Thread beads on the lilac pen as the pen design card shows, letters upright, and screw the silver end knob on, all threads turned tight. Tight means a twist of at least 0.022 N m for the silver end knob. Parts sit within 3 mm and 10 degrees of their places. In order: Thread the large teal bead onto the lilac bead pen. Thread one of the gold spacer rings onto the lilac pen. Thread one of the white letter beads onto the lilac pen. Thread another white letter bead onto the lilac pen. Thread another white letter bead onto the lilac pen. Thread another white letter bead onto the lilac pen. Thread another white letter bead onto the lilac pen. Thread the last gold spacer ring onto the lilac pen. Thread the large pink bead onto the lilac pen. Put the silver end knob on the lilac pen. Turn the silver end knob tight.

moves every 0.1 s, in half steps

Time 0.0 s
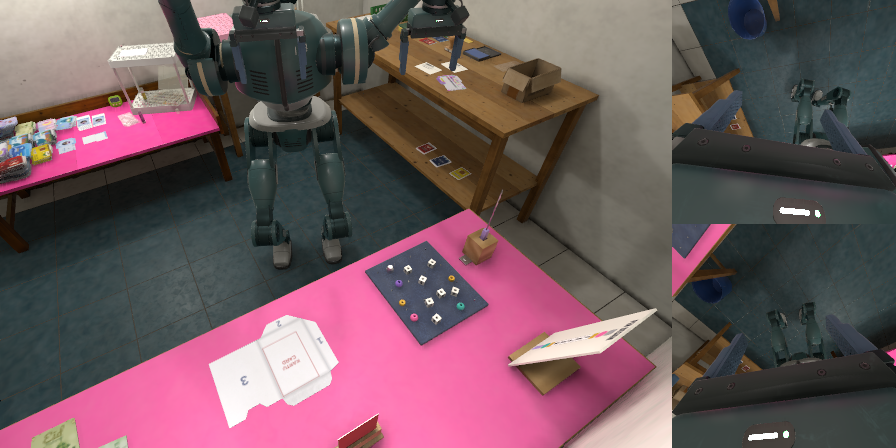C546 R467590431500600500401500489110e408549476 L552602465500600500401500488110e568561537

hold
R500496500 L500496500
R500484500e500484500 L500484500e500484500
R500470500e500468500 L500470500e500468500
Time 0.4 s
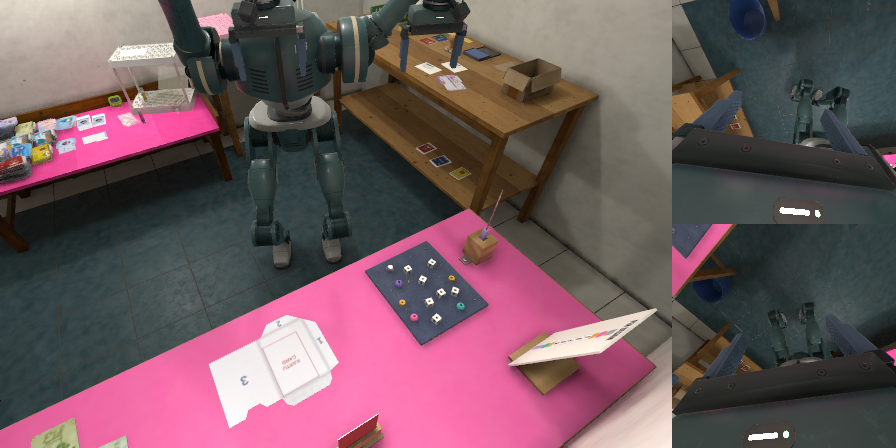C546 R467588431500600500401500489110e408548476 L552600465500600500401500488110e568560537

R500458500e500458500 L500458500e500458500
R500448500e503458499 L500448500e498456499
R500450500e503458499 L500450500e498456499
R500458500e500458500 L500458500e500458500
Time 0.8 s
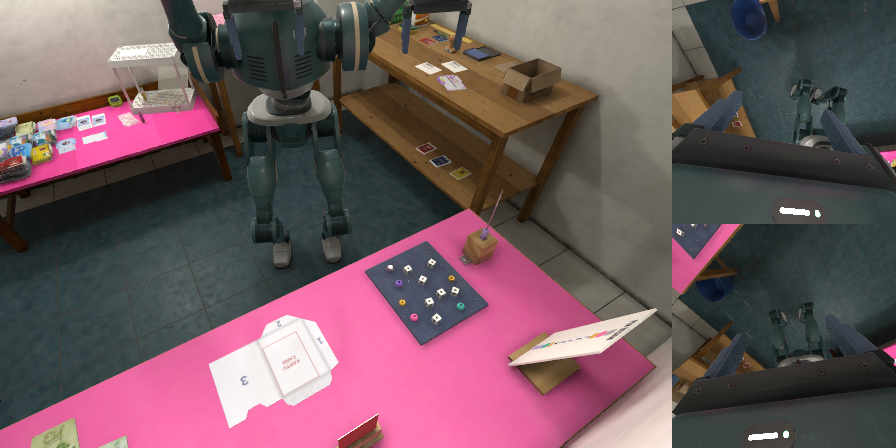C546 R467577431500600500401500489110e408539476 L552589465500600500401500489110e568551537

R500458500e500458500 L500458500e500458500
R500460500e500458500 L500460500e500458500
R500458500e500458500 L500458500e500458500
R500458500e500458500 L500458500e500458500
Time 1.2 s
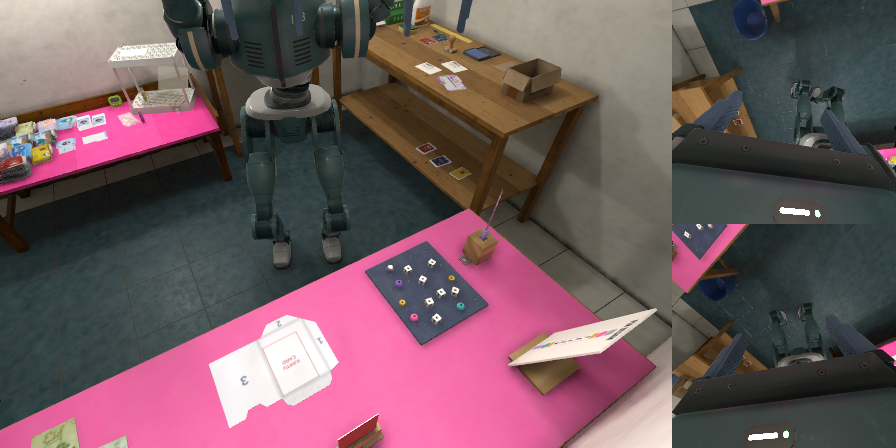C546 R467567431500600500401500489110e408530476 L552580465500600500401500489110e568541537

R500460500e500458500 L500460500e500458500
R500466500e498458499 L500466500e502460501
R500476500e496462500 L500476500e504468500
hold
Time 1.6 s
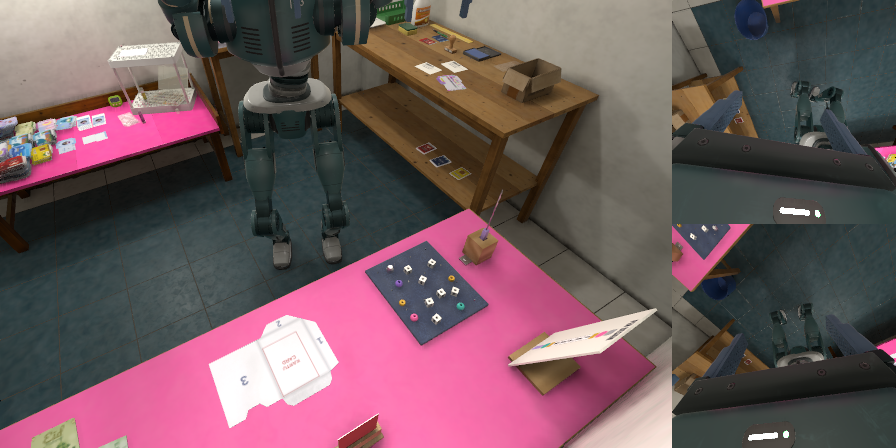C546 R467561431500600500401500489110e408521476 L552573465500600500401500488110e568533537

hold
hold
hold
hold
hold
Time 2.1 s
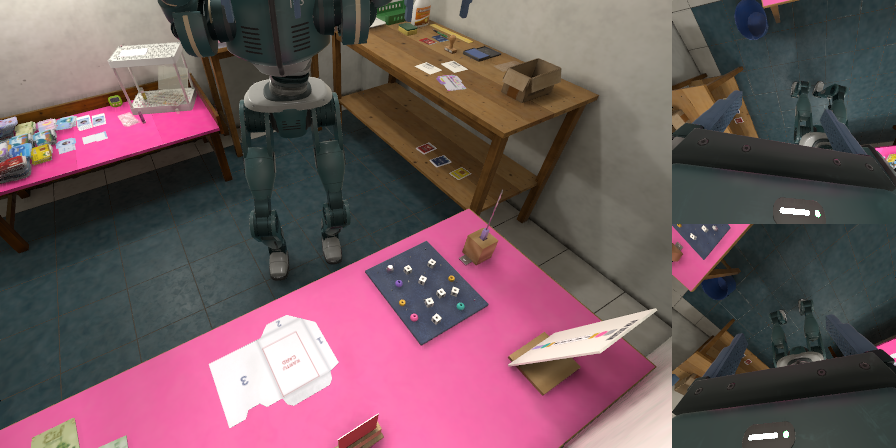C546 R467561431500600500401500489110e408521476 L552573465500600500401500489110e568533537

B505497504
B514493510
B525488516
B533483522
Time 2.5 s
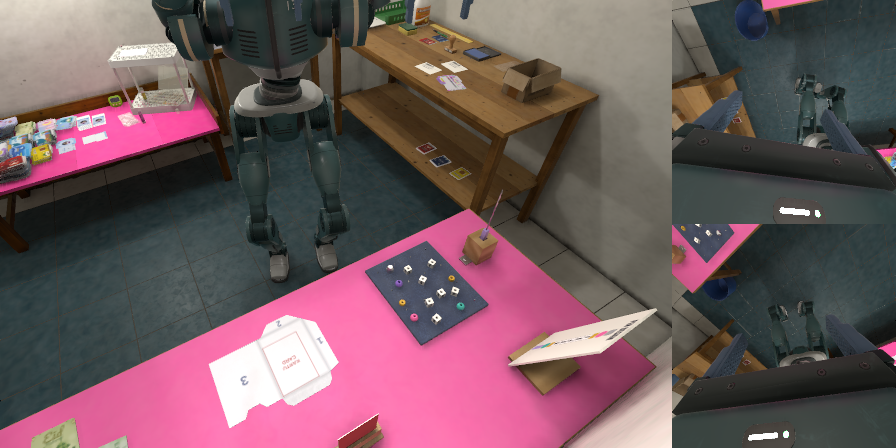C546 R468561424500600500401500485110e407521469 L552573461500600500401500485110e566533534

B541479528
B548476533
B553474536
B557472538
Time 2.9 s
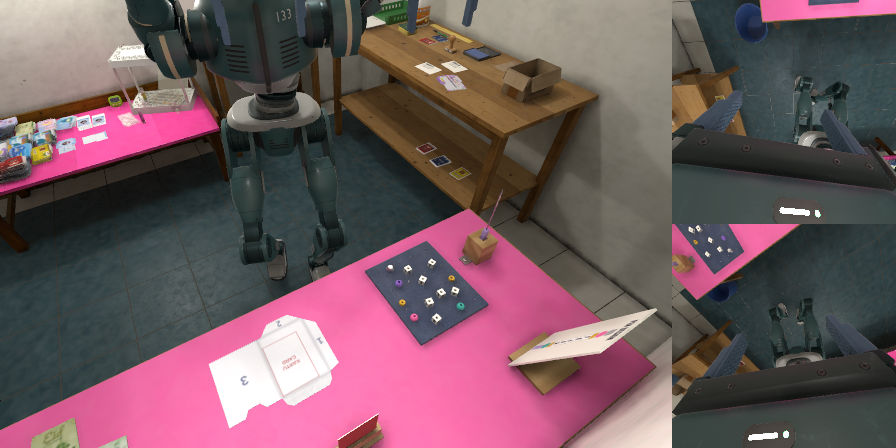C546 R472561403500600500403500476110e407521443 L551573448500600500403500475110e559533524

B560471540
B561471541
B560471540
B557472539
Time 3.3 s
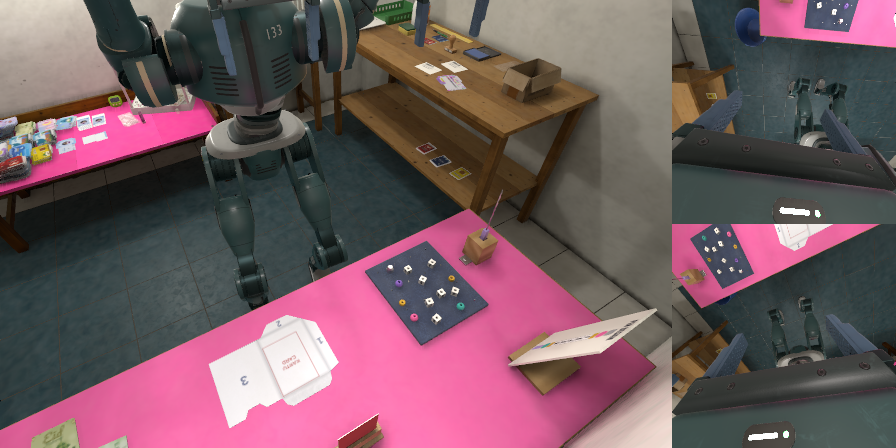C546 R479561378500600500407500464110e410521410 L552573432500600500407500463110e550533508

B553474536
B549476533
B542479528
B534483523
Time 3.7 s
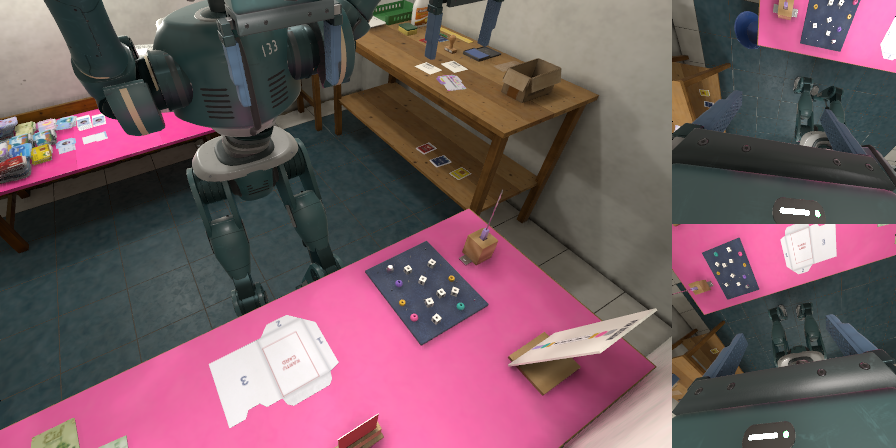C546 R487561359500600500411500455110e415521384 L554573421500600500411500455110e545533495

B525487518
B516492512
hold
hold
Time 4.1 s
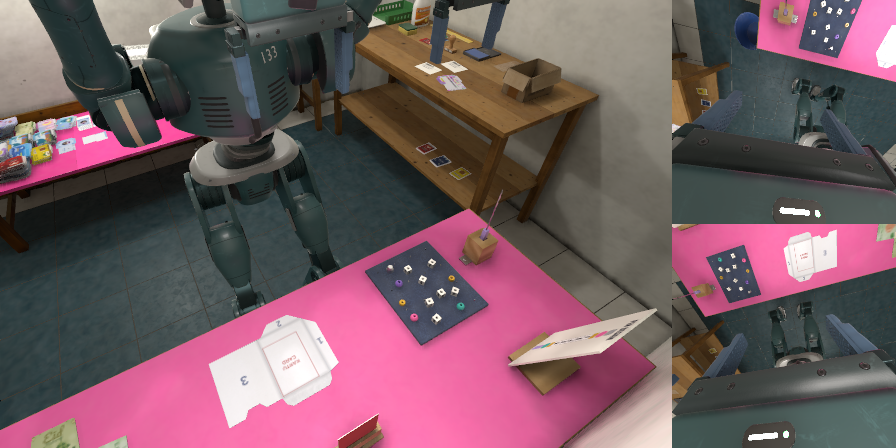C546 R490561354500600500412500452110e418521374 L555573417500600501412500452110e543533491

hold
hold
hold
hold
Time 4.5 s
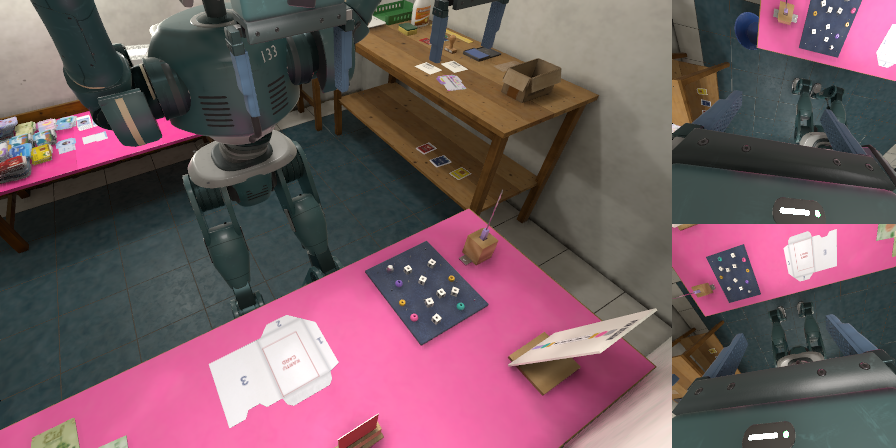C546 R489561355500600500412500453110e418521374 L555573418500600500412500452110e544533491

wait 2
L502502499
L508504497498500497500
L515508494495500496500
L523512490491500494500
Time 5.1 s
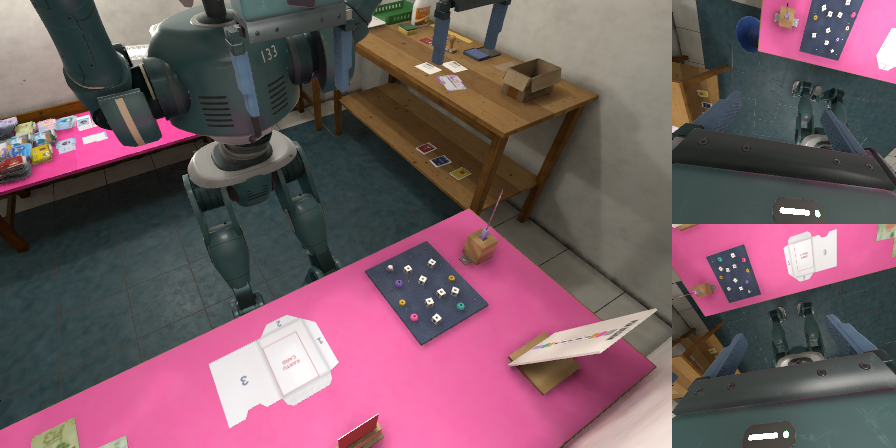C546 R489561355500600500412500453110e418521374 L557574417502600499412501452110e544533491

L533516488488500491500e506510511
L539520486486500488500e505512514
L546524481484502485500e508518514
L553526478480502483500e512522516
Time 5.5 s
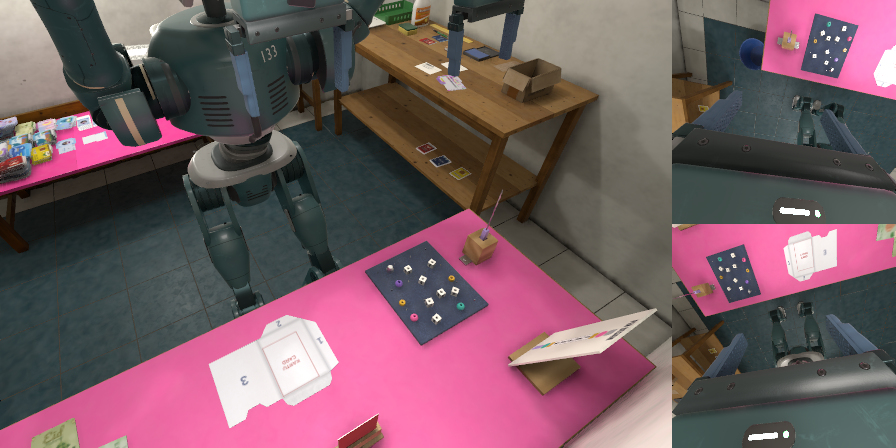C546 R489561355500600500412500453110e418521374 L565579414510599488412503453110e546536494

L559526476478504481500e513526518
L561528472476508478500e516530518
L563530468474510475500e517534520
L562526463471512472500e517536520
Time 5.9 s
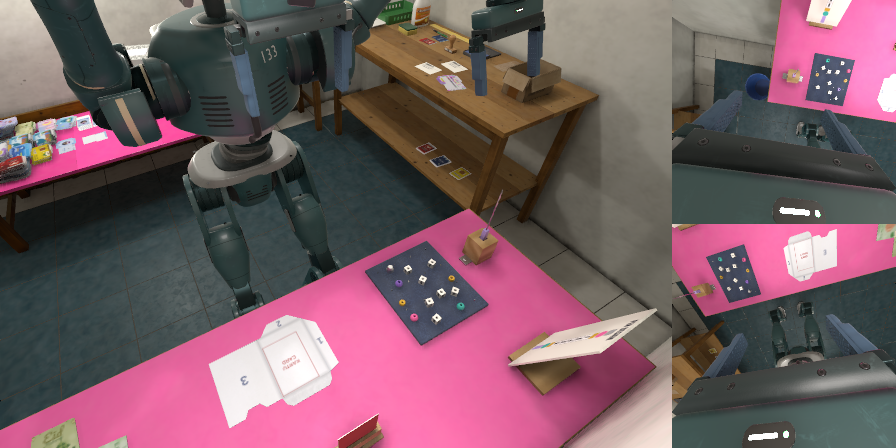C546 R489561355500600500412500453110e418521374 L578585408524592470411509456110e549543497

L559524458472516469500e519540518
L552522453470522467500e519544516
L543518448469526466500e521548514
L534510442466530465500e521552514
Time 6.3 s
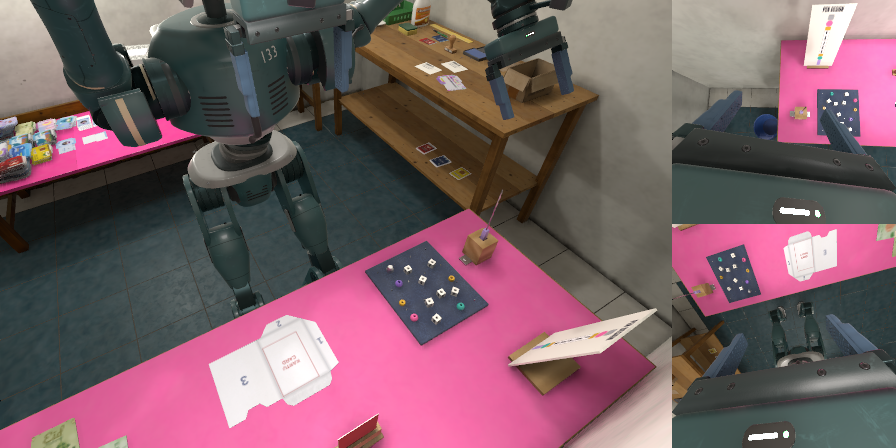C546 R489561355500600500412500453110e418521374 L590589398537576446408522467110e554552501

L523502438464534462500e522558513
L512494436462536459500e523564510
L501484434459540456500e523568508
L495474436457540450500e524576502
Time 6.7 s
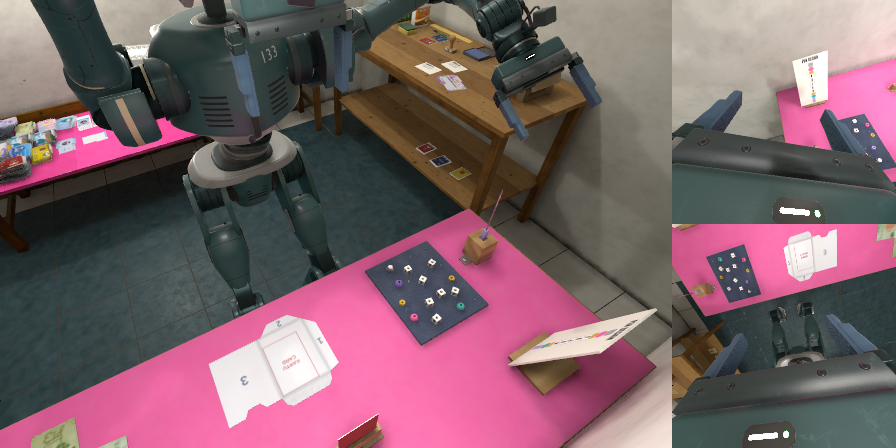C546 R489561355500600500412500453110e418521374 L593588384536544418411542483110e559566503

L490464440456540445500e524578492
L486458441457540440500e527584480
L484456442459536436500e531582464
L476460441461534432500e528580451
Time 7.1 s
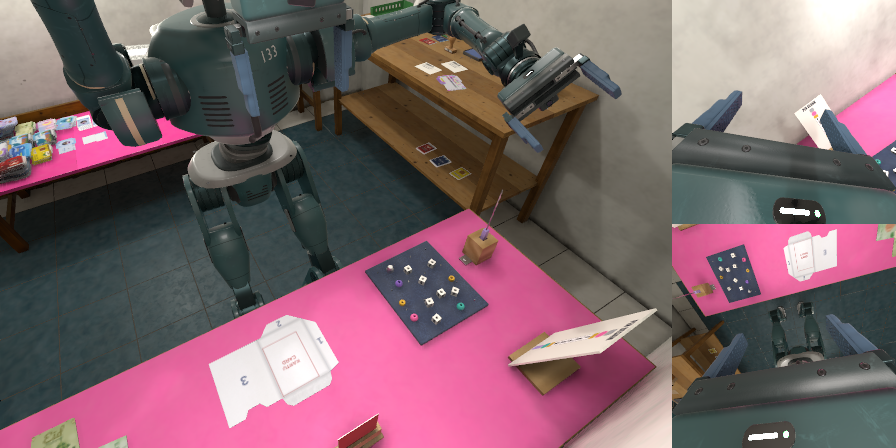C546 R489561355500600500412500453110e418521374 L590580371519502402433573488110e564583498

L463472438466532431500e529568438
L441480432470534427500e526554425
L419486428472536423500e523540418
L396504428477540422500e520528410
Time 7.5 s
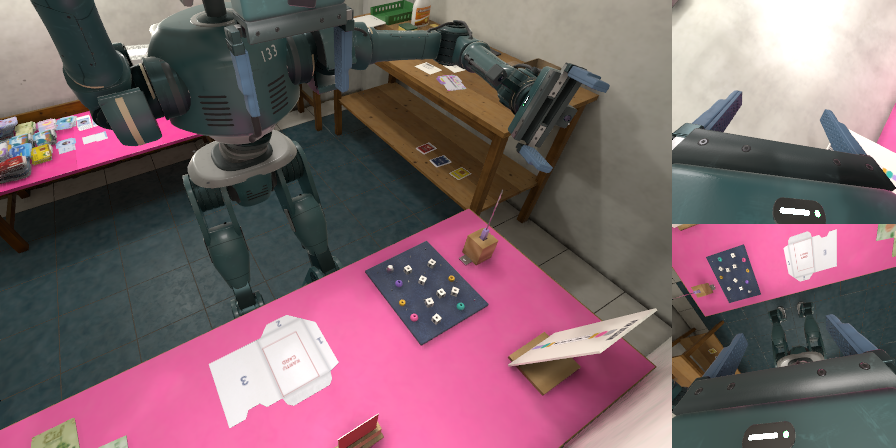C546 R489561355500600500412500453110e417520374 L577575357487476404476595480110e570595483

L380518433480542420500e516512405
L370532440483546418500e512494406
L370544450486548415500e506482405
L378556461488550414500e502468409
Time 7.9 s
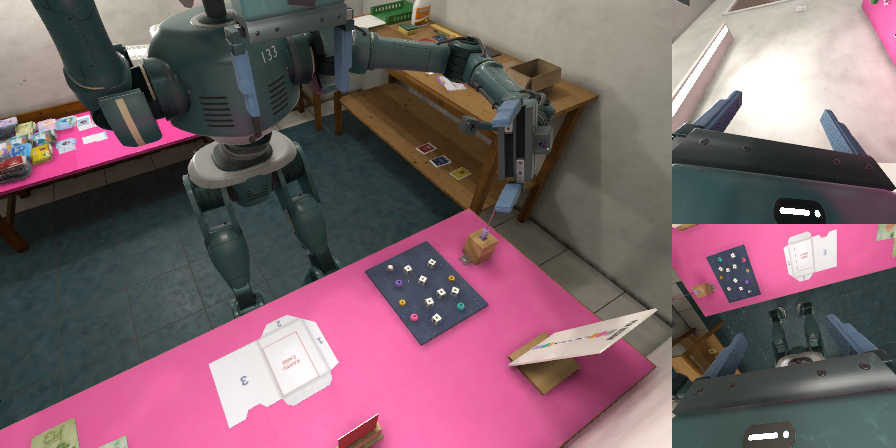C546 R489561355500600500412500453110e418521374 L550581344443486419526590466110e572595462

L391568472492550413500e496460411
L412574483496550415500e490452417
L438576494499550416500e484444422
L466574501503546418500e480436430
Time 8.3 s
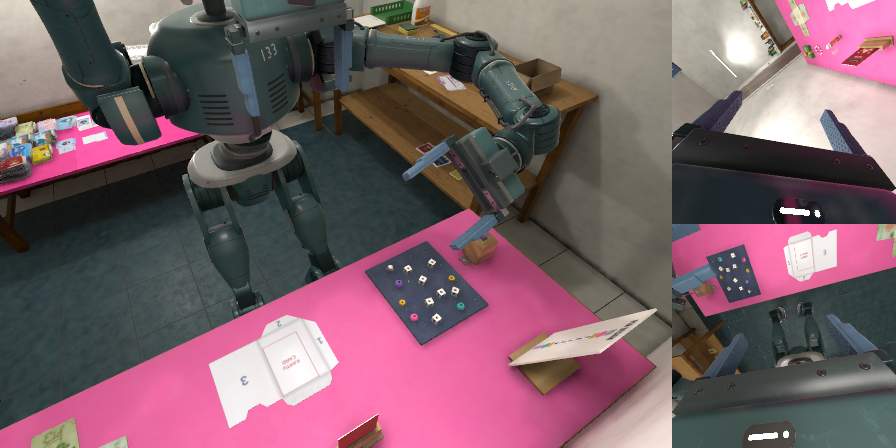C546 R489561355500600500412500453110e417520374 L531597340420528446558559444110e570585444

L493566508507542420500e477436442
L517554512510540423500e473436450
L536538515513534428500e471438454
L549522516515530434500e467438460
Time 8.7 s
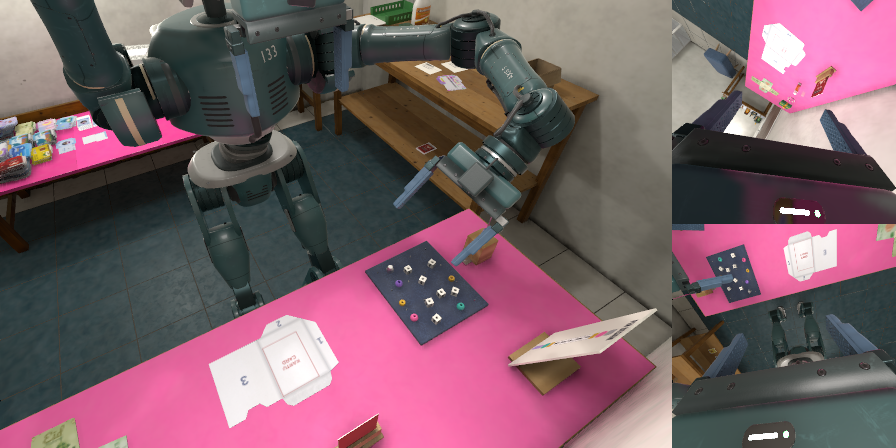C546 R489561355500600500412500453110e418521374 L533609342438573472564527428110e565572432

L559508518516524438500e468440467
L563496518517520442500e468446474
L562484519516516448500e470452480
L558476517515512454500e472458483
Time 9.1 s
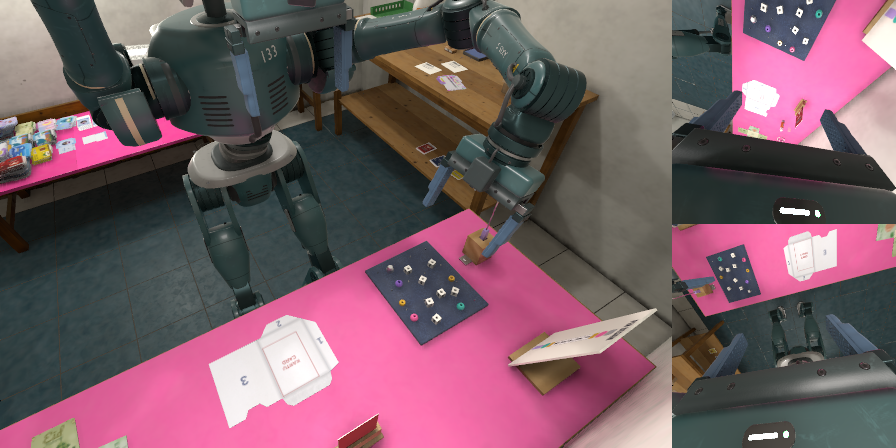C546 R489561355500600500412500453110e418521374 L545610345468594488560510421110e558560426

L552474516514508462500e474464489
L544472515512506469500
L532476513508504477500
L522482509505502484500
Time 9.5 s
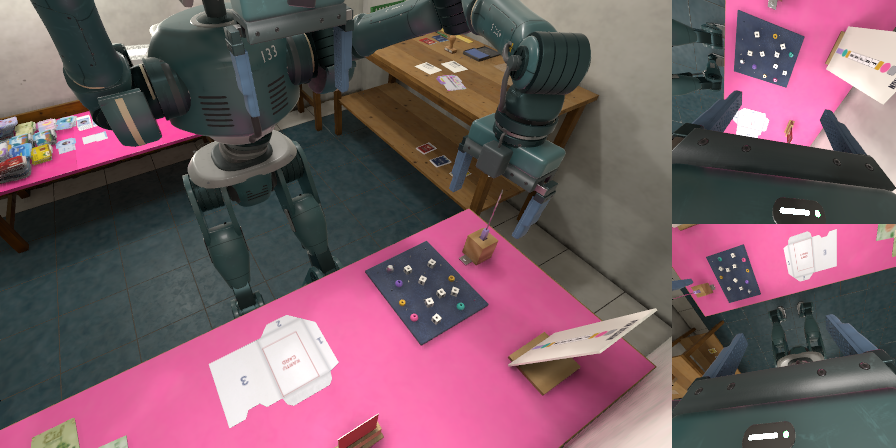C546 R489561355500600500412500453110e418521374 L556603349496600498556501417110e554553425

L514490505504500489500
hold
hold
hold
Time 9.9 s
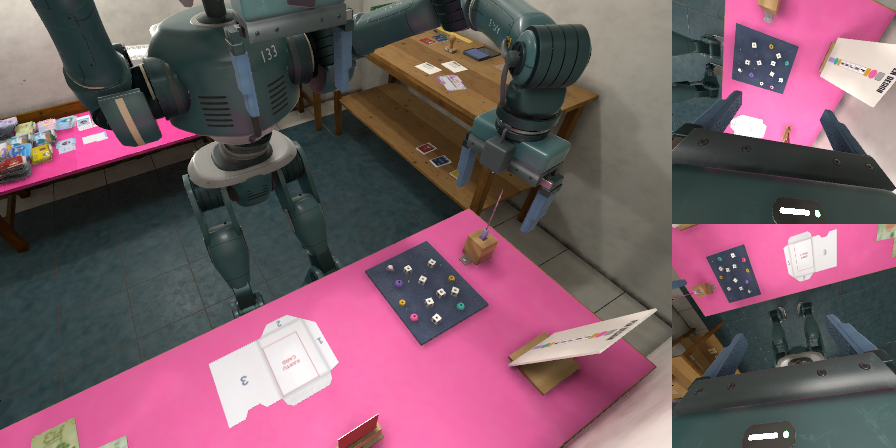C546 R489561355500600500412500453110e418521374 L558602349501600500556500417110e553552424

R463500480e462502473 L500520500500500500460
R426500458 L500542500500500500460
R409500448 L499558498501500502460
R411500452e418510464 L499566498498500501460
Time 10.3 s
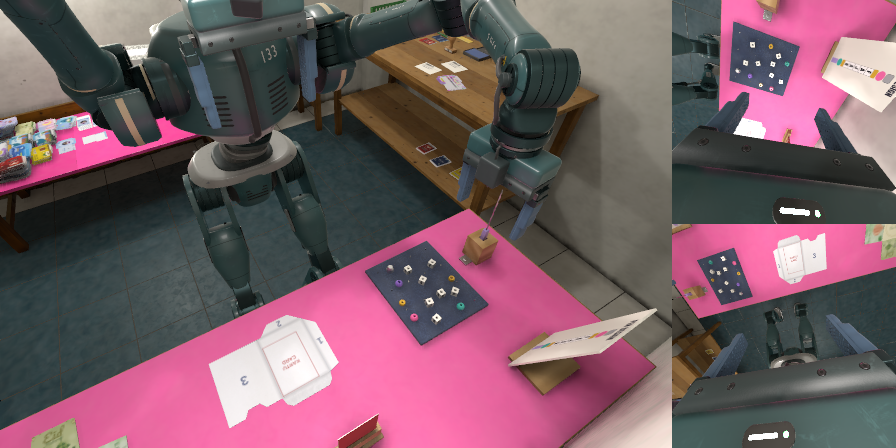C546 R476561348501600500412501453110e405521368 L557609349500600500556500417088e554555424

R412500453 L501572502498500501460
R411500452 L500572500500500500460
R413500450 L499570498500500500460
R411500452e432516489 L500568500500500500465
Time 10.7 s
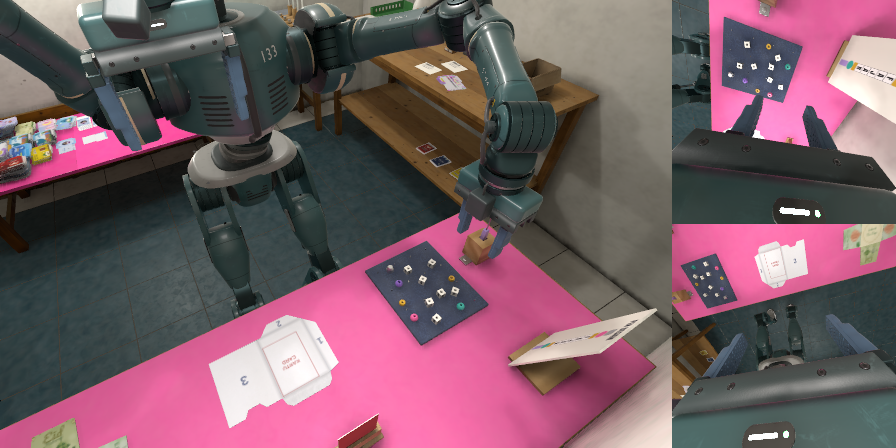C546 R457561337501600500412501453110e388525362 L558625349500600500556500417052e557561424

R414500452e434524485 L501556502
R419500456e442532479 L501542502
R448500471 L500524500
R483500490
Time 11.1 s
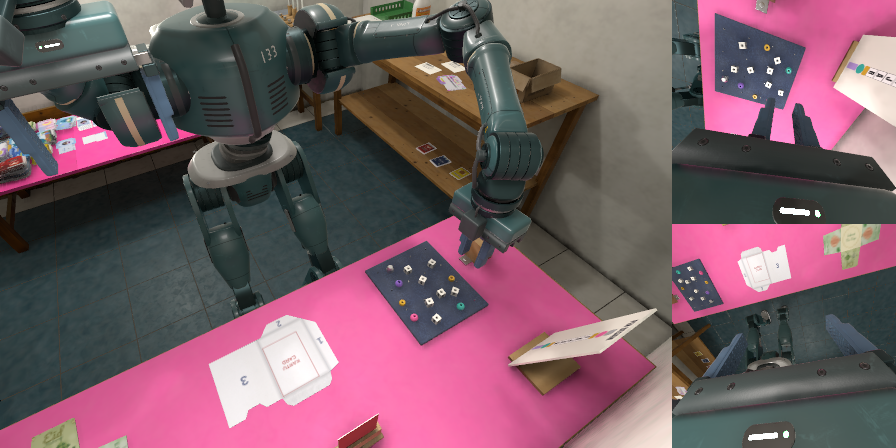C546 R441561328501600500412501453110e376530359 L558635349500600500556500417026e558565423

hold
hold
L502518499500498500500
L506542501e501512494
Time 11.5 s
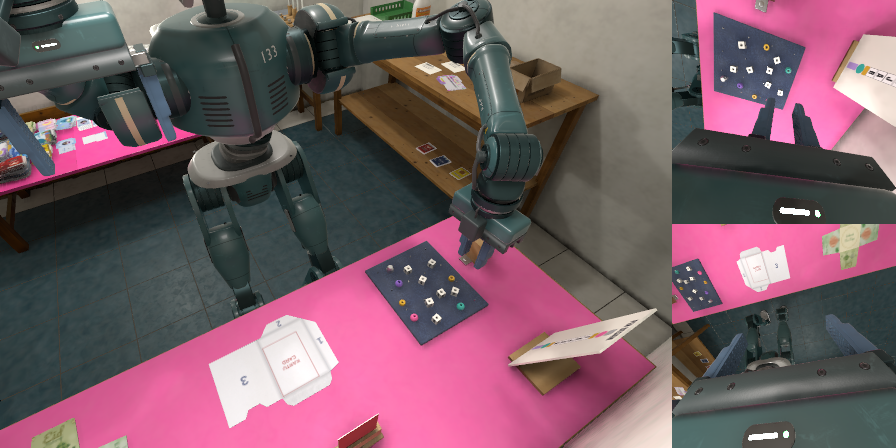C546 R441561329500600500412500453110e376530359 L558636349500600500557500418026e558566423

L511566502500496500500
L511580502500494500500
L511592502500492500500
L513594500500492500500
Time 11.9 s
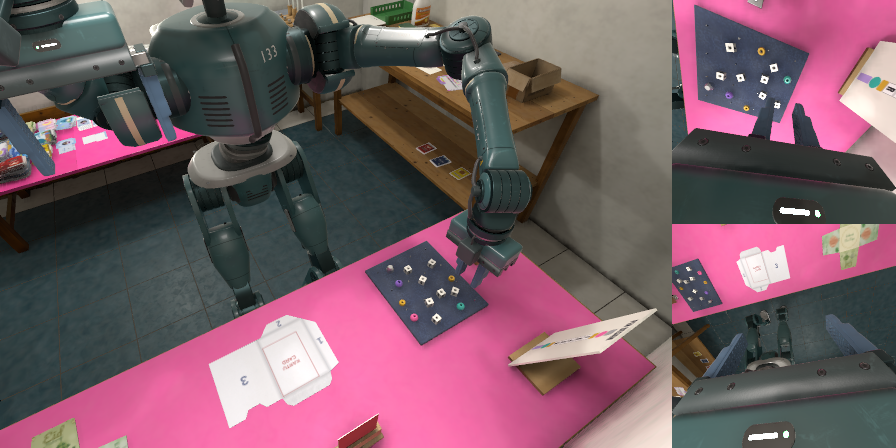C546 R441561329500600500412500453110e376530359 L560650350500600500560500420026e559573421

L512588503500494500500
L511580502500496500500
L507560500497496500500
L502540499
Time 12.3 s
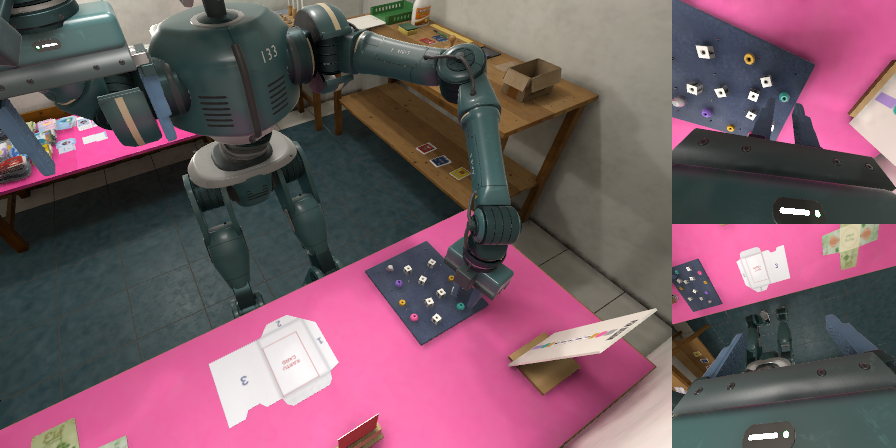C546 R441561329500600500412500453110e376530359 L562670350499600500563500423026e558583418

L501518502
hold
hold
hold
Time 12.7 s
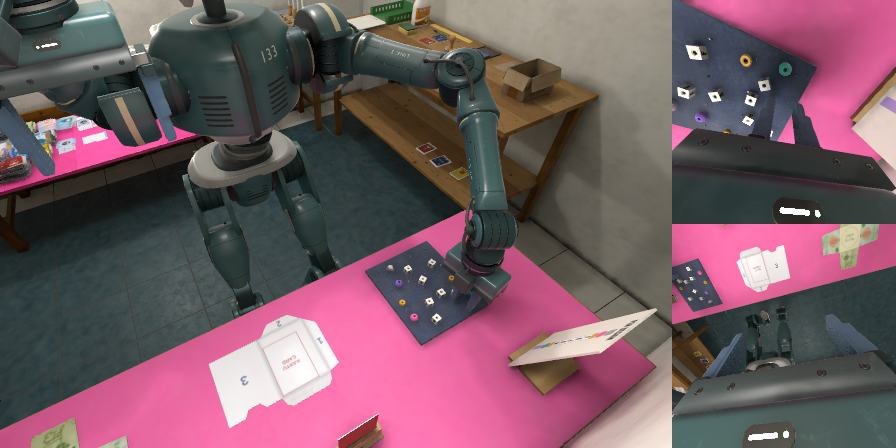C546 R441561329500600500412500453110e376530359 L562672350499600499564500423026e558584418

L502500503502514499500
L505500506502530499500
L506500508500536500500
L506500508501536502500e503496508
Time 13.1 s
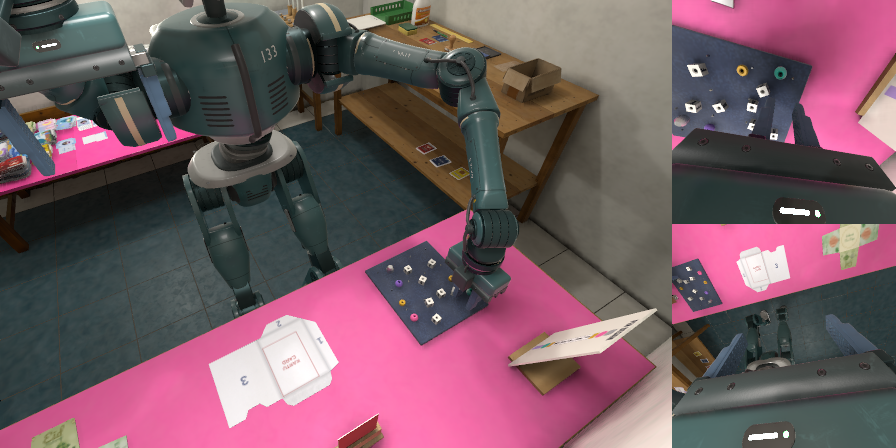C546 R441561329500600500412500453110e376530359 L563672351500600500549500413026e559585419

L506500508501534502500
L506500508500534500500
L507502510500536500500
L507500510500536500500
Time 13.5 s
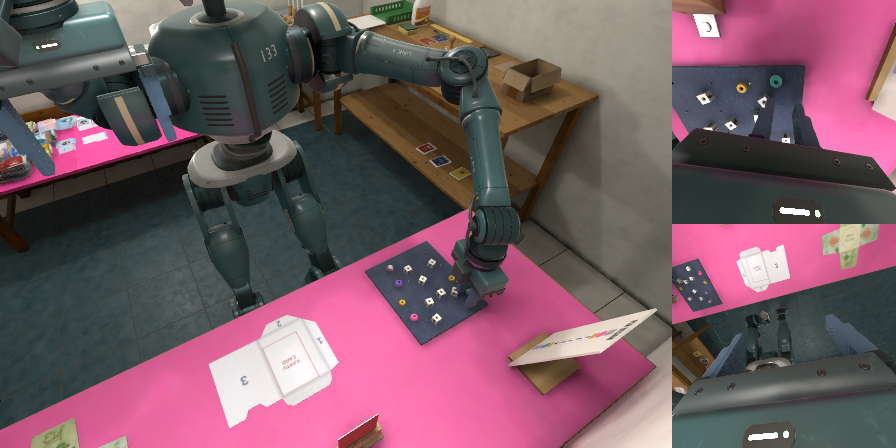C546 R441561329500600500412500453110e376529359 L565672353499600500525500403026e560585421

L506500508500534500500
L506500508500534500500
L506500508500534500500
L508500507500534500500
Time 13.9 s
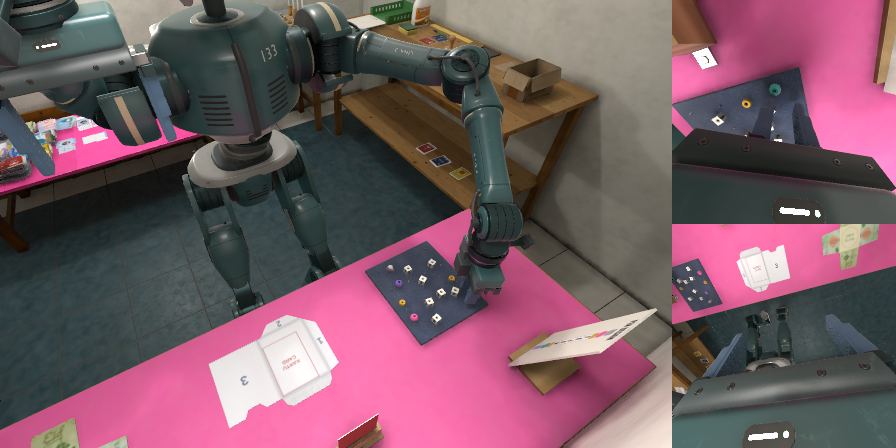C546 R441561329500600500412500453110e376529359 L566672355499600500502500400026e561585423

L508500507502534499500
L507500510502534499500
L507500510500534500500
L507500510500534500500
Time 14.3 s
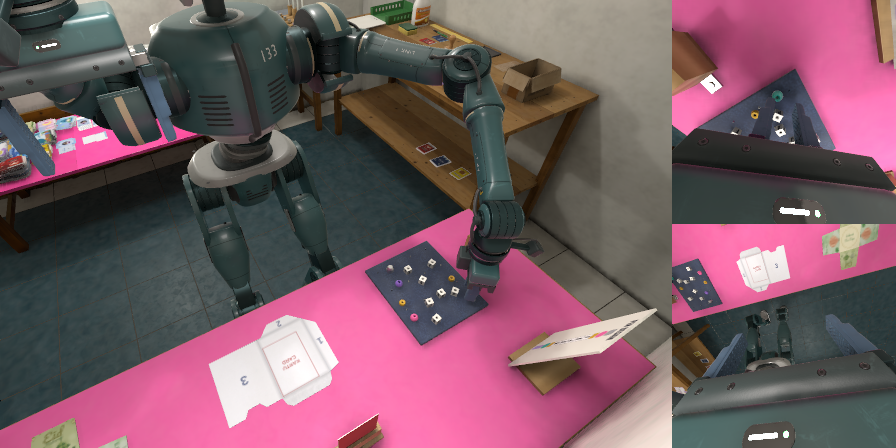C546 R441561329500600500412500453110e376529359 L568672357500600500473500404026e562585424

L506500508500536500500
L506500508500536500500
L506500508500534500500
L505500506500530500500
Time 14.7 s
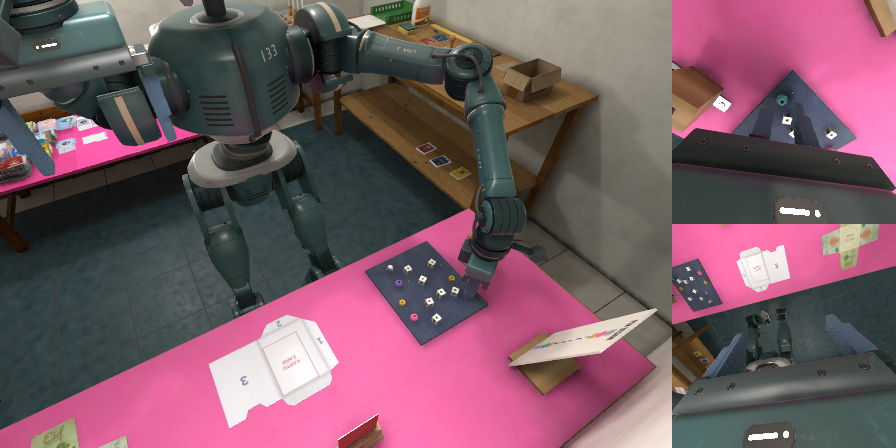C546 R441561329500600500412500453110e376529359 L569672358500600500448500414026e564586427

L502500503500518500500
L501500502
hold
hold
